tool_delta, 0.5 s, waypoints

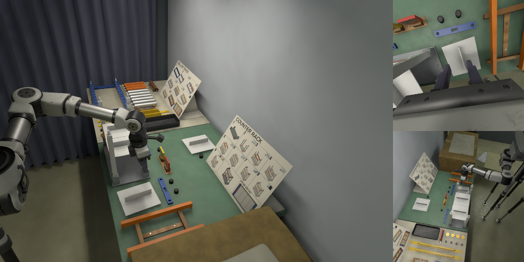R -174 731 833, 9 100 4, 40 0 -91, 38. Base. Camera 908, 3 55 84, 100 -6 0

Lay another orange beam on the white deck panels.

R505639609500489501500 B500500500
